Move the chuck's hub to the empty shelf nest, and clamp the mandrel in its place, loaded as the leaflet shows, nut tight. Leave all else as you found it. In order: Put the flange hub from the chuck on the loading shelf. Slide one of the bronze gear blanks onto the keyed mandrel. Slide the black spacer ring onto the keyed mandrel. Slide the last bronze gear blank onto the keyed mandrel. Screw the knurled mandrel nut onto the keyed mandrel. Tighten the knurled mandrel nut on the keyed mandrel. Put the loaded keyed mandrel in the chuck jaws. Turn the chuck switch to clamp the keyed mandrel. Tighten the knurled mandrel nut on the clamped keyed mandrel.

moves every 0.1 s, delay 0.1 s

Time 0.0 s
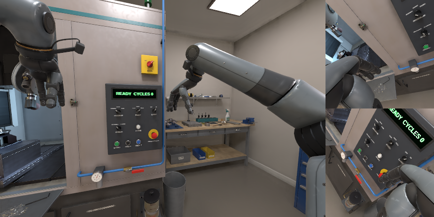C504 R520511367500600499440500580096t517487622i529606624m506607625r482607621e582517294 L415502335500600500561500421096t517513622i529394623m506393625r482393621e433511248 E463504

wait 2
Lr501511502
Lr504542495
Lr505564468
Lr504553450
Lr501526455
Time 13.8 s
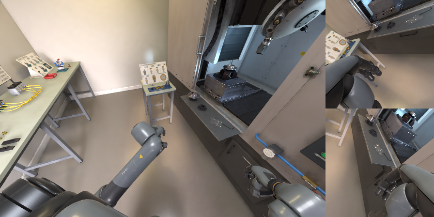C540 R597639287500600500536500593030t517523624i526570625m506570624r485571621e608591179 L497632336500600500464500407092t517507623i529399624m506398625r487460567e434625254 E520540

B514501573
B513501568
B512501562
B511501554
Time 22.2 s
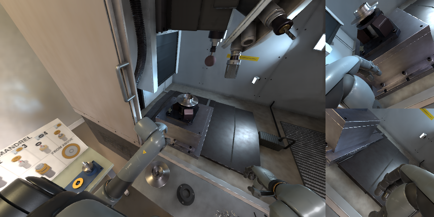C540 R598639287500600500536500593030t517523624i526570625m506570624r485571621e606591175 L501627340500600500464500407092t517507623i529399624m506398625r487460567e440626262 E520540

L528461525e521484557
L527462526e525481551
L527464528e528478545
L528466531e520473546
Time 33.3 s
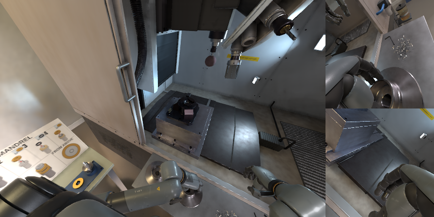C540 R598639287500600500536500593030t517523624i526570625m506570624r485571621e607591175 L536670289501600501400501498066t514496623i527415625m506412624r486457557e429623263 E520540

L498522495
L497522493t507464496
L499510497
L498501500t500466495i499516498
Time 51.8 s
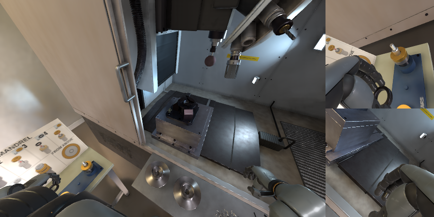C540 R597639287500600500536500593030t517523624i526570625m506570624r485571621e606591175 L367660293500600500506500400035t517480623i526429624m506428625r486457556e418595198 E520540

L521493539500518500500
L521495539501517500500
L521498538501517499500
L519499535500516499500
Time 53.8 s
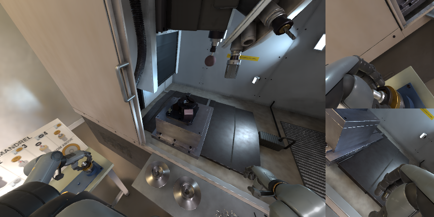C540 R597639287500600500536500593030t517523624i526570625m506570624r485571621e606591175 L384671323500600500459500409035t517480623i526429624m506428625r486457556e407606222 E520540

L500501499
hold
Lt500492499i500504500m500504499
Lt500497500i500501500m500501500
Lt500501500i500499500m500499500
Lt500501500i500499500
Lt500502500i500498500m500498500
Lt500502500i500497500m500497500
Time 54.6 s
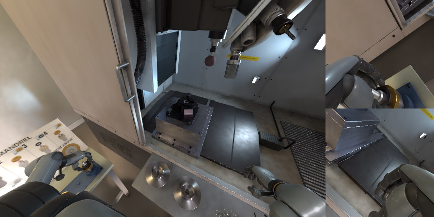C540 R597639287500600500536500593030t517523624i526570625m506570624r485571621e606591175 L384671323500600500459500409038t516482623i526428625m506428624r486457556e407606223 E520540

Lt500505500i501494500m500493500r500501502
Lm500492501r500501505
Lt501502500m500492501r500501505
Lm500497500r500501505
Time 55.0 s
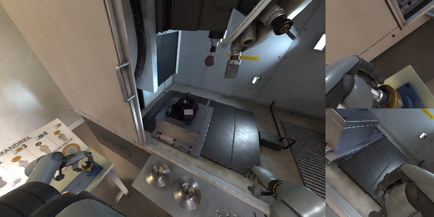C540 R597639287500600500536500593030t517523624i526570625m506570624r485571621e606591175 L384671323500600500459500409048t516486623i526422625m506421625r487458559e407606222 E520540

L500498500i500499500m500501500r500501505
L500486500500501500500r500501505
L498474498500502500500
L493469489500504500500
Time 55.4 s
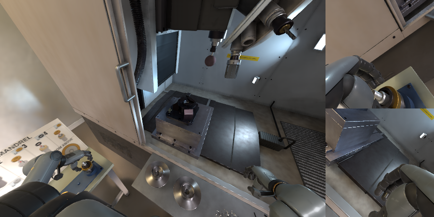C540 R597639287500600500536500593030t517523624i526570625m506570624r485571621e606591175 L384665322500600500458500409049t517486623i526421625m506421625r487459566e406604221 E520540

L487470478500505500500t500503500i500497500m500497500
L481482468500506500500t500508500i501492500m500492500
L478497461500506500500t500502500i500498500m500498500
L477509459500506499500t500506500i501494500m500494500
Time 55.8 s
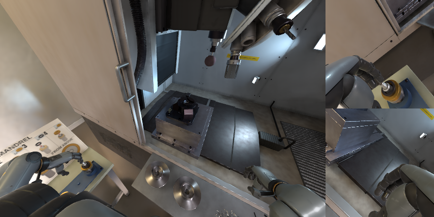C540 R597639287500600500536500593030t517523624i526570625m506570624r485571621e606591175 L377657312499600500451500413058t517490623i527416625m506416625r487459566e404599215 E520540

L477516461500506499500t500506500i501494500m500494500
L478522464500505500500m500494500
L481528467500505500500i500497500
L485534473500506500500
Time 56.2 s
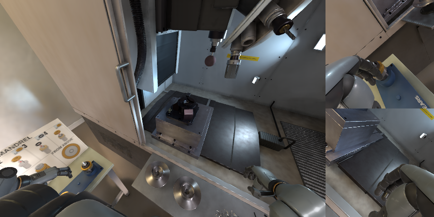C540 R597639287500600500536500593030t517523624i526570625m506570624r485571621e606591175 L368665295500600501444500417069t517496623i527410625m506410625r487459566e405596210 E520540

L488538480499506500500
L493534488499505500500
L497527495
L500515498500501501500
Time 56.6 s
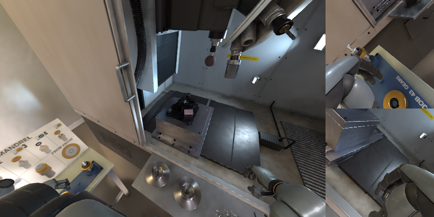C540 R597639287500600500536500593030t517523624i526570625m506570624r485571621e606591175 L363681287501600500437501422070t517497623i527410625m506410625r487459566e405599215 E520540

L500504499500501501500
L500499499
hold
L500502500
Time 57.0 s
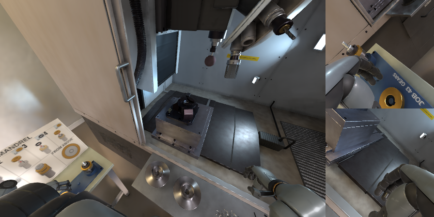C540 R597639287500600500536500593030t517523624i526570625m506570624r485571621e606591175 L363683287500600500436500423070t517497623i527410625m506410625r487459566e405600216 E520540

L500510500
L501518500t500496500i500503500m500503500
L501520500t500491500i499508500m500508500
L501517500t500487500i499512500m500512500
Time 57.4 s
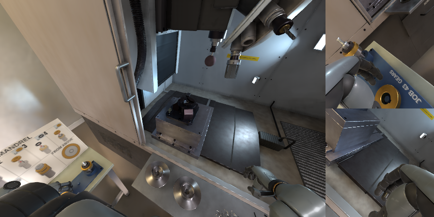C540 R597639287500600500536500593030t517523624i526570625m506570624r485571621e606591175 L363689287500600500437500423064t517493623i527413625m506413625r487459566e405603219 E520540

L500510500t500488500i499512500m500512500
Lt500489500i499512500m500512500
Lt500501500i500500499m500501500
Lt500495500i500502500m500502499r500500499
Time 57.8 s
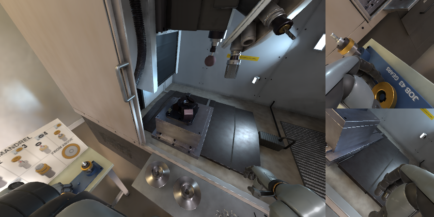C540 R597639287500600500536500593030t517523624i526570625m506570624r485571621e606591175 L363692287500600500436500423048t517487624i526422625m506422625r487459566e405603221 E520540

Lt501487498i500504499m500504498r500500497
Lt501483498i500507499m500507498
Lt501485498r500500497
Lt501484498i499509499m500510498r500500497
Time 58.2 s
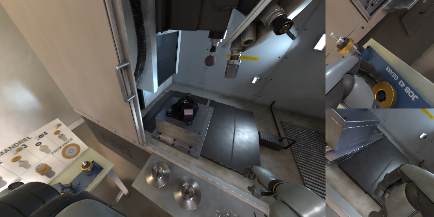C540 R597639287500600500536500593030t517523624i526570625m506570624r485571621e606591175 L363692287500600500436500423048t517486624i526422625m506421625r487459564e406603221 E520540

hold
Lr500500497
L500499500m500509498r500500497
L500490500500498500500
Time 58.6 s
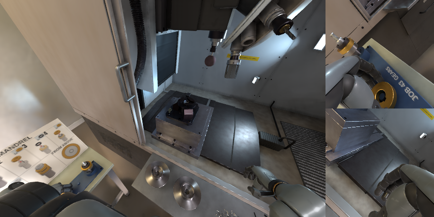C540 R597639287500600500536500593030t517523624i526570625m506570624r485571621e606591175 L363692287500600500437500423047t517486624i526422625m506422625r487459560e405603221 E520540

L500481500500495500500r500499497
L500480500500489500500
L500482500500484500500
L501484501500482500500r500499499
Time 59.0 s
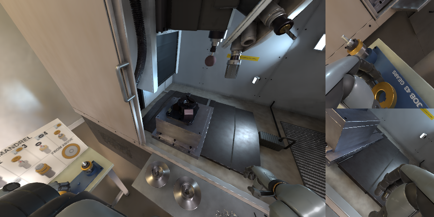C540 R597639287500600500536500593030t517523624i526570625m506570624r485571621e606591175 L363684287500600500449500414047t517486624i526422625m506422625r487458557e409601214 E520540

L501485502500481500500
L501485502500481500500
L501485502501481500500
L501486502501481500500
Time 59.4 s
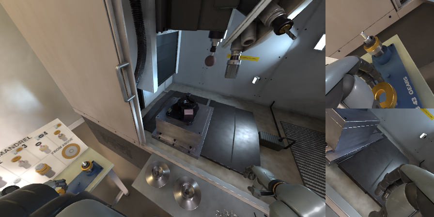C540 R597639287500600500536500593030t517523624i526570625m506570624r485571621e606591175 L364679288500600500473500404047t517486624i526422625m506422625r486458556e413601208 E520540

L502486504500482500500
L503487504500482500500
L503487505500481500500e521508494
L503487506500481500500
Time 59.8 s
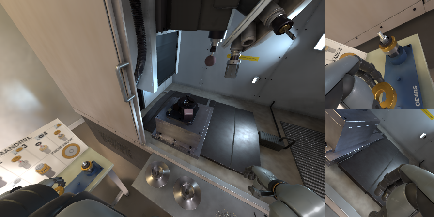C540 R597639287500600500536500593030t517523624i526570625m506570624r485571621e606591175 L365672289500600500506500400047t517486624i526422625m506422625r486458556e423602202 E520540

L504487506500481500500
L505488506500482500500
L505489508500482501500
L505490508500481501500
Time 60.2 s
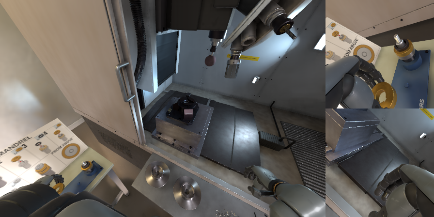C540 R597639287500600500536500593030t517523624i526570625m506570624r485571621e606591175 L366666293500600500534500406047t517486624i526422625m506422625r486458556e432607203 E520540

L505490508500481500500e514507505
L505490509499481500500e505502501
L505491510499481500500e502502502
L506492510500482500500e502503504
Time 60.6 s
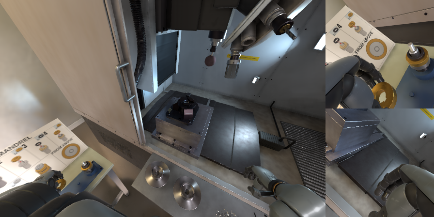C540 R597639287500600500536500593030t517523624i526570625m506570624r485571621e606591175 L368663296500600500557500418047t517486624i526422625m506422625r486458556e436609205 E520540

L506492510500482500500e501504505
L506493511500481500500e498504506
L506493512500481500500e494504507
L507494512500481500500e491503508
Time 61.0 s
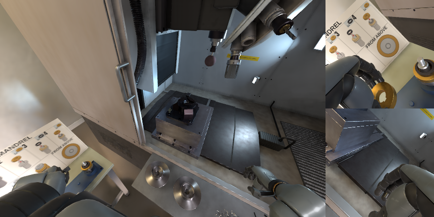C540 R597639287500600500536500593030t517523624i526570625m506570624r485571621e606591175 L371660300500600500578500437047t517486624i526422625m506422625r486458556e436611207 E520540

L507495512500481500500e488503509
L506495512500482500500e486503510
L506495512500482500500e484503512
L507496512500481500500e481502514
